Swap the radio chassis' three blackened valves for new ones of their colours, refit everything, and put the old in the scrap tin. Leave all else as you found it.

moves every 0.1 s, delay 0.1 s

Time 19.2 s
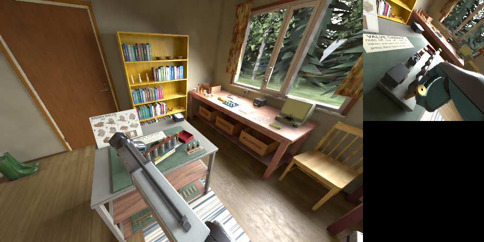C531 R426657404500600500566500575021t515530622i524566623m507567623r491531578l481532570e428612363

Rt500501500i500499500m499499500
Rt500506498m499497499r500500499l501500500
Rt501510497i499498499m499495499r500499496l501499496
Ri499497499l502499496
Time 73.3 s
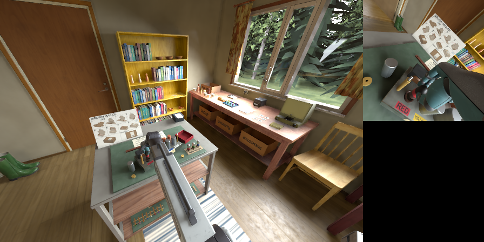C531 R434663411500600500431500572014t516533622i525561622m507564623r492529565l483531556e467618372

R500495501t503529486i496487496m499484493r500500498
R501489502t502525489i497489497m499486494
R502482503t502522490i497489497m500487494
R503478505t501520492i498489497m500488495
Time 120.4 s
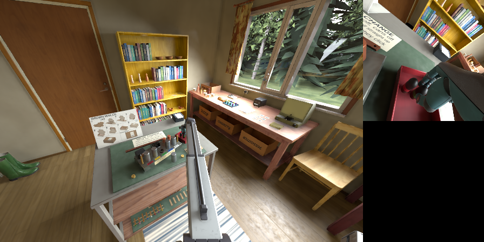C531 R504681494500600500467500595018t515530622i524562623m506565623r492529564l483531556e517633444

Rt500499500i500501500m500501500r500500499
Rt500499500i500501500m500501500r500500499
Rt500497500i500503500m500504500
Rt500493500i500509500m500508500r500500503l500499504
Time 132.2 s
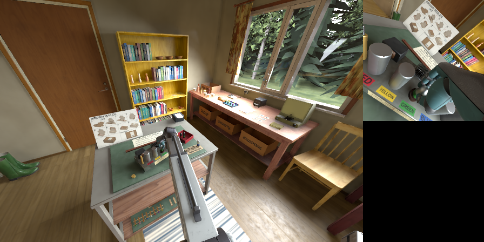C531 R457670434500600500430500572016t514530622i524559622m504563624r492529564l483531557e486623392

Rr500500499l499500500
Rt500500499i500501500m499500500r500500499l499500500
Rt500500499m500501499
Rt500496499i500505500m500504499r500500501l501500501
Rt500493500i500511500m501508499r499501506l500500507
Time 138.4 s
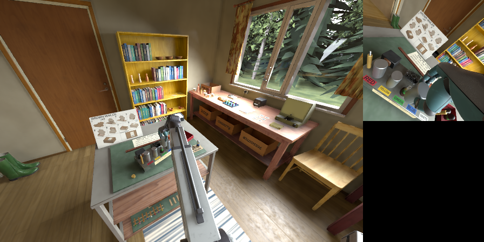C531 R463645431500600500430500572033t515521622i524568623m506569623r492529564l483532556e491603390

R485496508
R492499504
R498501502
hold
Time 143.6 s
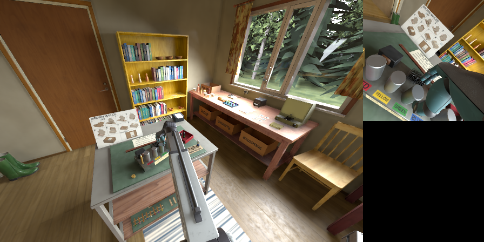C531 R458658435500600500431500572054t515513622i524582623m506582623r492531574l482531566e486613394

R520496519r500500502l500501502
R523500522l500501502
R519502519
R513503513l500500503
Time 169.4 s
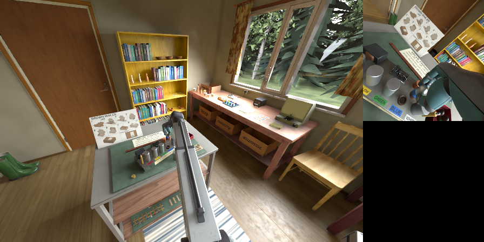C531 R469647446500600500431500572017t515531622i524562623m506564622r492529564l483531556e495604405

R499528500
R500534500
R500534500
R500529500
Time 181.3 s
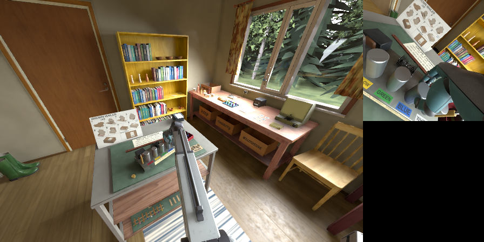C531 R468666446500600501431499572032t515521621i524568623m506569623r492529564l483531557e495620405

R500517501t505541482i497477493m499478490
R501515500
R501511500
R501507501
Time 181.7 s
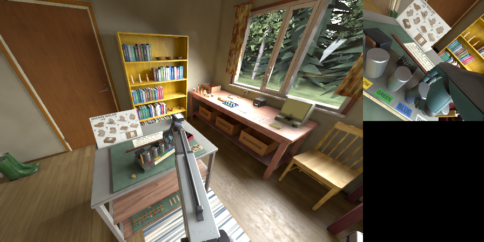C530 R468666447500600501431499572031t515522621i523567623m506569623r492529564l483531557e495621405

R501503501
R501500500
R501500500
hold
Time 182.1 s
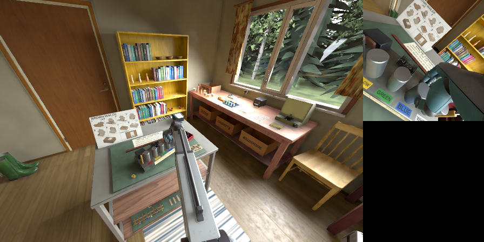C531 R469666446500600500431500572032t515521621i523568623m506569623r492529564l483531557e495619404

hold
Rt502522493i499488497m500488496
R501500500500499500500t500499500i500499500m500499500r500501500l499500500
Ri500501500m500501500r500500501l500500501
Rt500499500r500500499l501500500
Ri499500500m500500499r500499500l501500500
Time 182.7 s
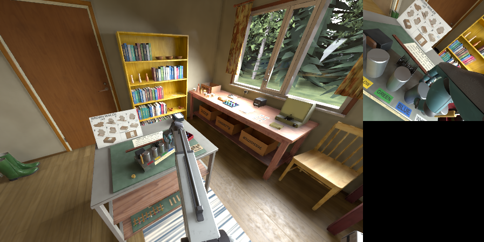C531 R469666446500600500430500571036t515520622i524570623m506571623r492529565l482531557e495619404

R500501501t500499500i499500500m500500499r500500499
Rt500496499i499504499m500504499r500500501l500500501
Rt500494500i500509499m500508500r500500503l500500502
Rt500493500i500512499m500510500r499499506l499500507
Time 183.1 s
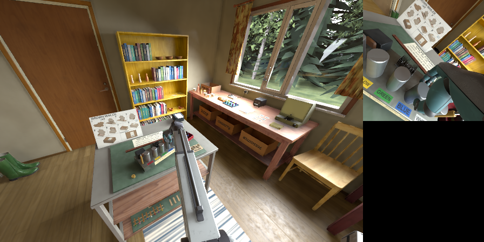C531 R469665446500600500430500571041t515517621i523572623m506573623r492529565l483531557e495619404

R500501500t500496501i501508500r499501509l500499508
R500496500t500499500l500501507
R500489501t500501500r500502505l500501503
R499483501i500499500r500501503l500501502
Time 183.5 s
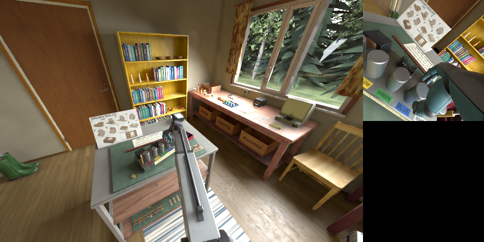C531 R469664446500600500430500571055t515513622i524582623m506582623r492530574l482531565e495618404

R496479502i500497500m500499500r500501503l500501505
R491481504t500504500i500494500m500495500l500501505
R486487506500501500500t500507500i500494500m500492500
R480494508500502500500t500509500i500494500m500495500
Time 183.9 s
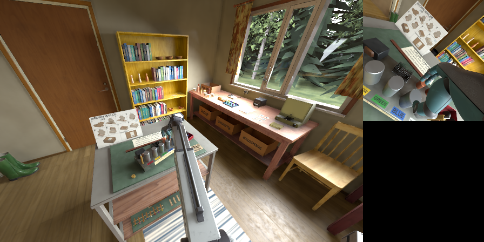C531 R466655447500600500430500572049t515515622i524578623m506579623r492531578l482532569e494611405

R475501510500503500500i500495500m500495500
R469508512500504500500t500504500i500496500m500496500l500500501
R463513514500505501500t501503499i500497500m500495499r500500499l500499500
R458516517501506501500t500498500i500501500m501500500r499500500l500500501
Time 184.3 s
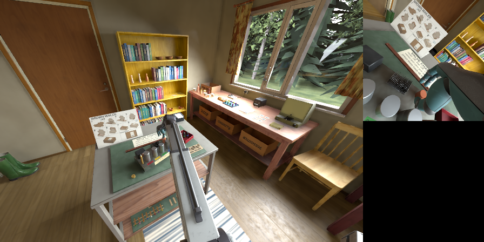C531 R454656452500600500434500575035t515523622i524572623m506573623r492531578l482532570e484610409

R455517518501507500500t500500501i500499500m501500500
R454518517501507500500t501511498i499495499m500495499r500500498l501500499
R455519517501507501500t500501500i500500501m500500501r500500499l500500501
R459518516501506501500i500501500
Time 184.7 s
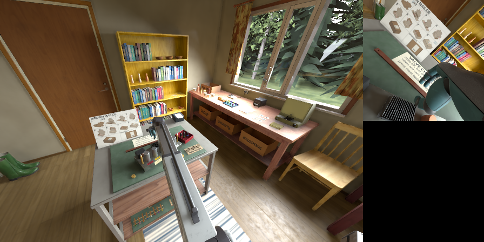C531 R435663459500600500442500582027t516528621i523569622m506570622r491531578l482532570e466616415

R463518514501506501500
R469519512501505500500m500501500
R475520510501504500500
R482522507
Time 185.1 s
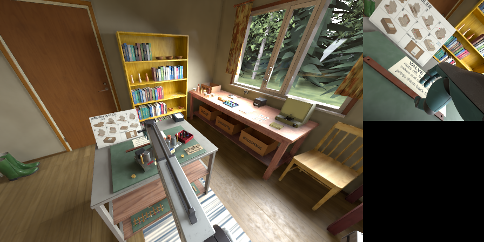C531 R420670465500600501449499586033t515524622i523572623m506572623r491531578l481532570e450623420

R488522505
R494520503500501501500
R497516501
R499509500
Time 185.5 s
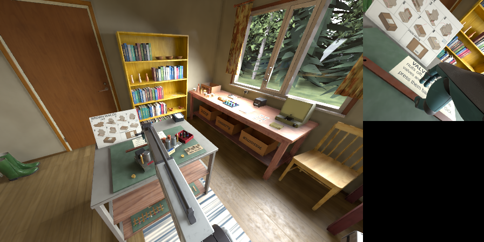C531 R415679467499600501451498587033t515523622i524572623m506572623r491531578l481532570e444631422

hold
hold
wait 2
R501507501
R500513502
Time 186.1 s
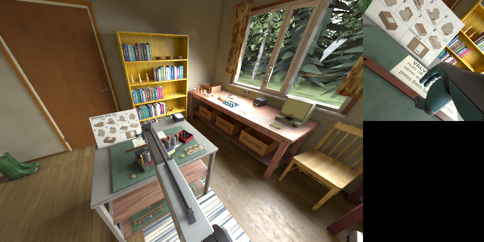C531 R415680467499600501451498587033t515523622i524572623m506572623r491531578l481532570e444632422

R500521502
R500525502
R500521501501499500500
R501515500t500501500m500498500
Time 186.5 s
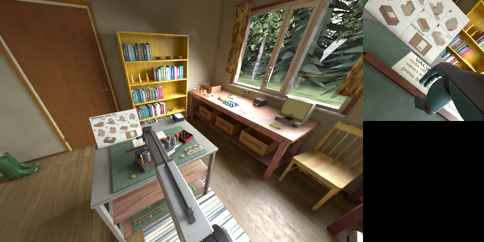C531 R415688468499600501451498587033t515523622i524572623m506572623r491531578l481532570e444639422

R501508500500500500500t500505500i500497500m500495500
Rm500495500
R500502501m500495500
Rt500504500i500497500m500495500
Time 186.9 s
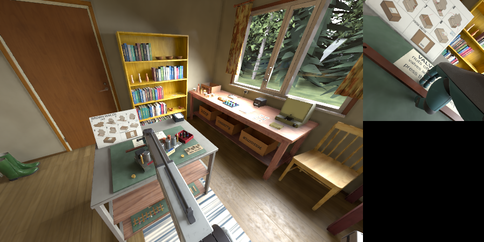C531 R415691468499600502451498587028t515526622i523570623m506568623r491531578l481532570e444642422

Rt500504500i500497500m500495500
Rt500505500m500495500
Rt500505500i500497500m500494500
Rt500506500m500499500
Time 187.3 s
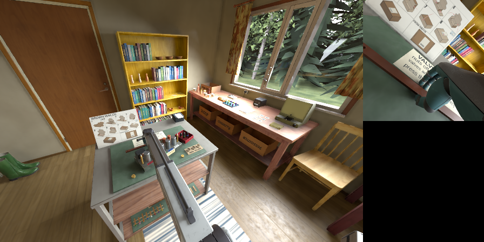C531 R415691468499600502451498587022t515528622i523567623m506563623r491531578l481532570e444642423

Rt500501499i500497500
Rt500501499i500497500
Ri500497500
Ri500497500
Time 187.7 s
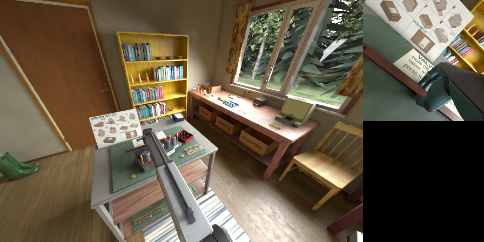C531 R415691468499600502451498587020t515528622i523563623m506562624r491531578l481532570e444642423

Ri500496500
Ri500499500
Rt500507499i500498500m500496499l501501500
Rt501512496i499496499m500494497r500499496l502500497
Rt501516495i499494499m499492497l502499496
R500502500m499493497r500499496l502499496
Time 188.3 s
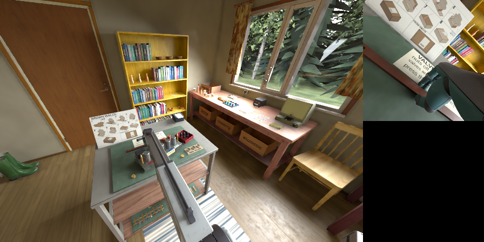C531 R415691468499600502451498587018t515528622i524561623m507561623r491531578l482532570e444642423

R500498500i499494499r500499496l502499496
R500492501r500499496l502500496
R501485500r500499496l501499496
R501479500r500499496l501499496
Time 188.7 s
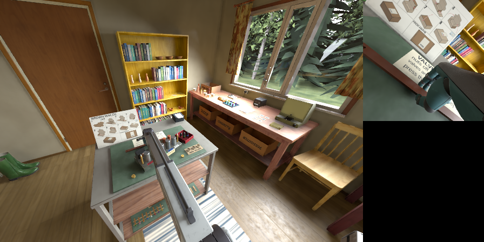C531 R415690468499600502451498587016t515529622i523560622m506561623r491530573l483531564e444641422

R503474498500499500500r500499496l500500497
R505473497500498499500r500499496
R506473496500498500500r500499496l500501498
R508475494500497500500r500500496l501501498
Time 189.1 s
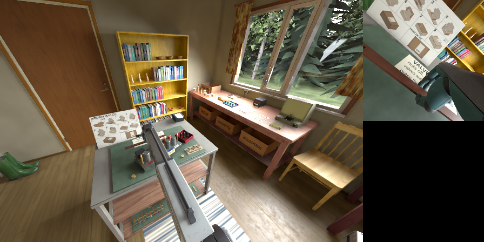C531 R416679467499600502449498586016t515529622i523560622m506561623r492529569l483530559e445631421

R511475492500497500500
R513476491500497500500r500500497
R515477489500496500500
R517478486500496499500r500500497
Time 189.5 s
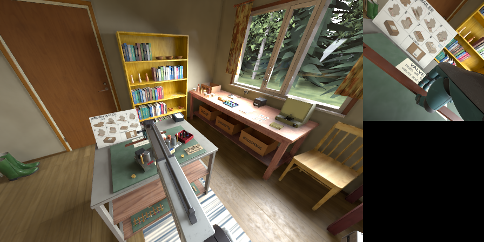C531 R420668463499600502446498584016t515529622i523560622m506561623r492528566l484531557e450622418

R520479484500496499500
R523481482500495500500
R525483481500495500500
R525485480500496500500
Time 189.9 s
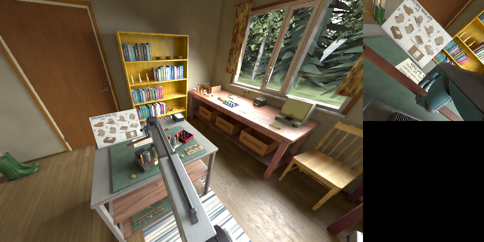C531 R429658456500600503440497580016t515529622i523560622m506561623r492528565l484531557e458614412

R527488478499496499500
R529489477499495499500
R531490475500495500500
R532492475500496500500
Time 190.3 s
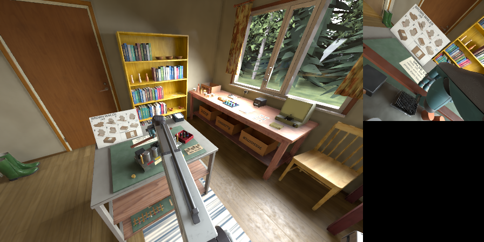C531 R440652446500600503434498575016t515529622i523560622m506561623r492528565l484531557e470608403

R531494475500496499500
R528496478
R520501484499499500500
R511505492
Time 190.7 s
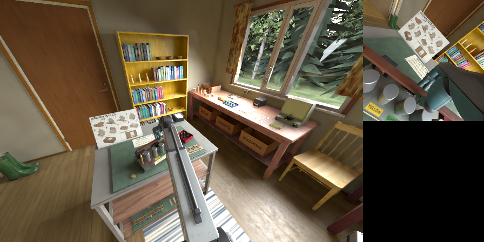C531 R453649435500600504430497572016t515529622i523560622m506561623r492528565l484531557e482606393

R504505498
R501503500
hold
hold
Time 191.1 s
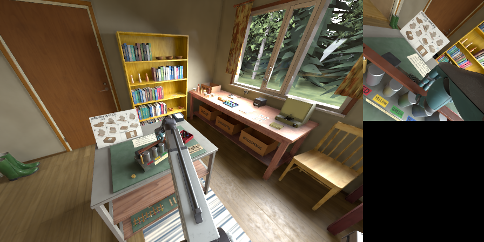C531 R456650433500600503430498572016t515529622i523560622m506561623r492528565l484531557e485607391

R500506501
R500511501499500500500
R500512501
R500511502499500501500
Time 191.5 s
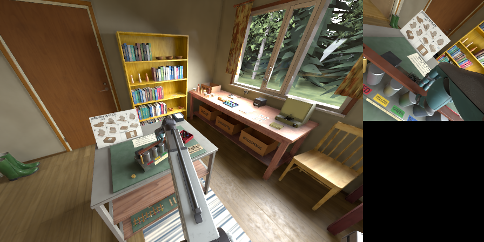C531 R456652433500600503430498572016t515529622i523560622m506561623r492528565l484531557e485608391

R499509501
R499506501
R498504501
R498503502
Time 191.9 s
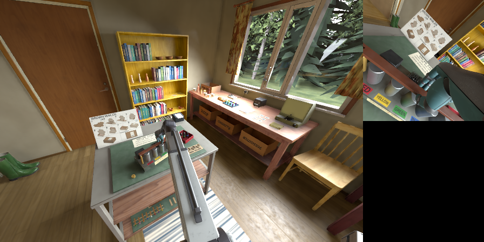C531 R456655433499600502430498572016t515529622i523560622m506561623r492528565l484531557e485611391

R498502503
R499502503
R500503502
R501503501
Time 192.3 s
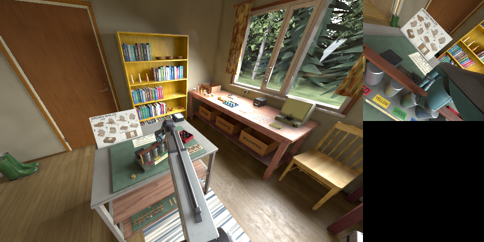C531 R455656434499600502430498572016t515529622i523560622m506560623r492528565l484531557e484612392

R502503499
R502503498
hold
R500502500
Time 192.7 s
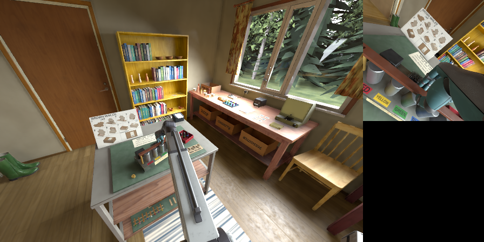C531 R456657433499600502430498572016t515529622i523560622m506561623r492528565l484531557e485612392

R500503501
R499504501
R499503501
hold
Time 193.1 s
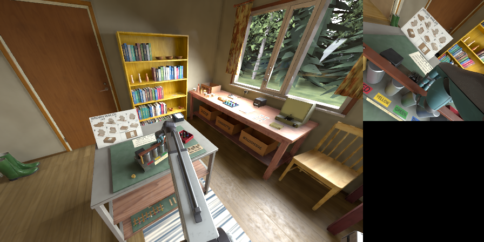C531 R456658434499600502430498572016t515529622i523560622m506561623r492528565l484531557e485613392

R500501501
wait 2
R500504501
R500506501t502511497i499495499m500495498
R500505500500499500500t501504499i500498499m500498499r500500499l500500501
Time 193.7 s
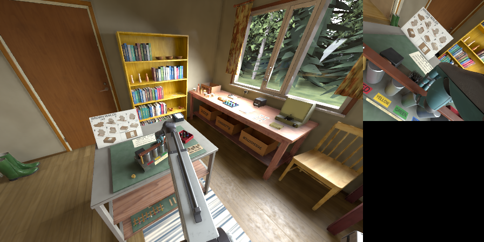C531 R455659434499600502430498572016t515529622i523560622m506561623r492528565l484531557e485614392

Rt500499500i500501500m500501500r500499500l500500499
Rr499500500l501500500
Ri500501500m500501500r500500499l501500500
Rt500499500i500501500m500501500r500501500l500500501
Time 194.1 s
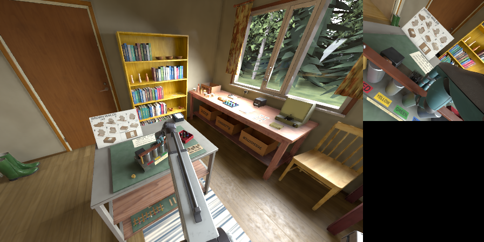C531 R455659434499600502430498571020t515527622i523562623m506562623r492528565l484531556e485614392

Rt500497500i500503500m500503500
Rt500494500i500509500m500509500r500500503l500500502
Ri500509500r500501505l500500508
Rt500498500m500506500r500501505l500499508
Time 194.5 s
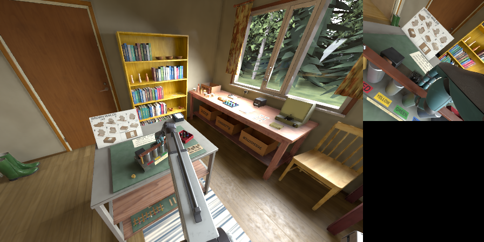C531 R455659434499600502430498571029t515524622i523567623m506568623r492528567l483531557e485614392

R500501501r500501504l499501509
R500496501t500501500r500501503l499501504
R501490501t500499500i500502500m500502500r499501503l500501503
R506487501r499501503l500501502
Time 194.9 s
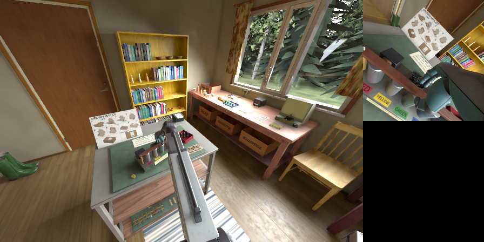C531 R455657434499600502430498571034t515523622i523572623m506571623r492530573l482531566e485614392

R513487500r499501503l500501502
R522494499500499500500r500501503l500501502
R531501499500498500500l500501502
R539508499499497499500
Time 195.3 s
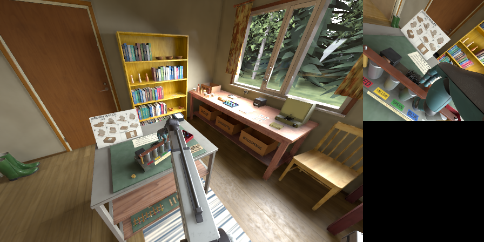C531 R463653433499600502429498570037t515522622i523573623m506573623r491531577l482532568e490609392

R544513499499496499500l500500502
R544516499499496499500l500500502
R541518499499496499500l500500501
R536520499499497499500l500500501
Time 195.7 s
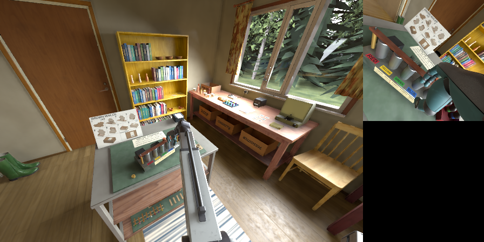C531 R481658432499600501425499566037t515522622i523573623m506573623r491531578l482532570e505613392

R531520499500497500500
R526521499500497500500
R522521499499498499500
R518522500499498499500
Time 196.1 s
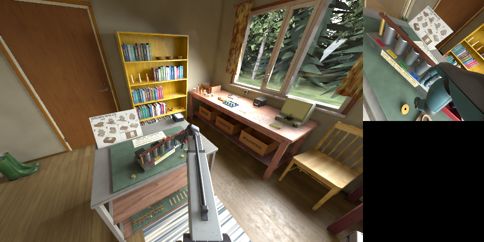C531 R494666432499600501422499563037t515522622i523573623m506573623r491532578l482532570e517620392

R514524500
R511526500500499499500
R508527500500499499500
R504522500
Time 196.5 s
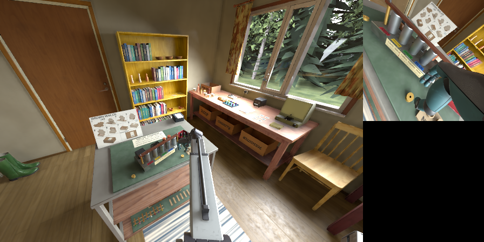C531 R500677431500600500421500561037t515522622i523573623m506573623r491532578l482532570e523627392

R501516500
R500510500
R500504501
hold
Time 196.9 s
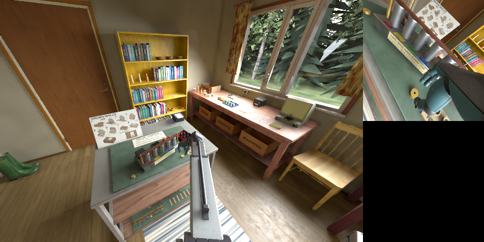C531 R501682431500600500421500561037t515522622i523573623m506573623r491532578l482532570e524633392

hold
R499506500
R499511500
R498517500
R498521500499499500500
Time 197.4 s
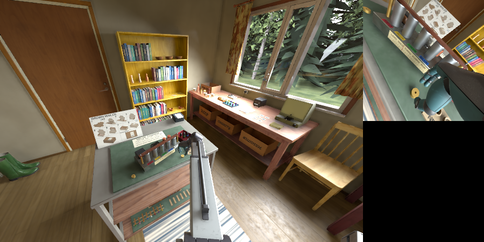C531 R501684431500600500421500561037t515522622i523573623m506573623r491532578l482532570e524635392

R499518500
R500513501500500500500t500502500m500498500
R500508501t500505500i500497500m500494500
hold
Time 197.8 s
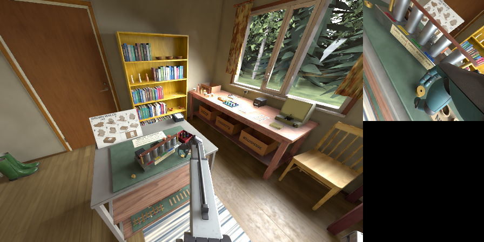C531 R501691431500600500420500560036t515522622i523573623m506573623r491532578l482532570e524641393

Rt500505500i500497500m500494500
Rt500504500i500497500m500494500
Rt500504500i500497500m500494500
Rt500504500i500496500m500494500
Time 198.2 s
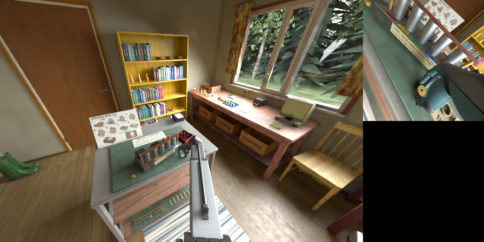C531 R501692431500600500420500560025t515528622i523570623m506566623r491532578l482532570e524641393

Rt500499500i500496500m500500499
R500502500i500496500
Ri500496500
Ri500496500
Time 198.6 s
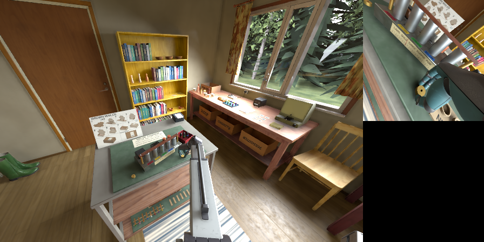C531 R501692431500600500420500560023t515527622i523565623m506565623r491532578l482532570e524641393

hold
Rt501509498m500497499r500499499l501500500
Rt502516495i499495499m500494498r500499496l501499496
Rt502521493i499493498m500492497l502499496
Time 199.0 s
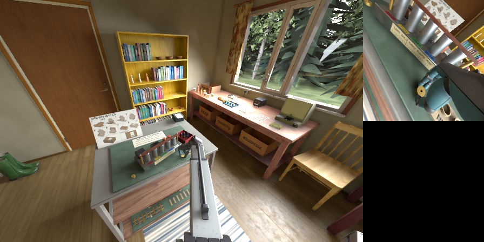C531 R501692431500600500420500560021t515527622i524563623m506564622r491531578l482532570e524641393

Rt502518494i499492498r500499496
Rt501515496i499491498r500499496l502500496
Rt501512497i499492498m499494498r500499496l501499496
Rr500499496
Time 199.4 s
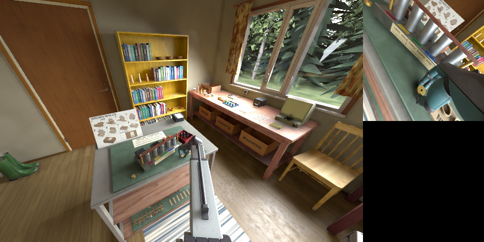C531 R501692431500600500420500560018t515530622i524564623m507563622r492530574l483531566e524641393

Rr500499496l501499496
R499501501t502513496r500499496l501500496
R499498501
R500493501r500499496l500500498
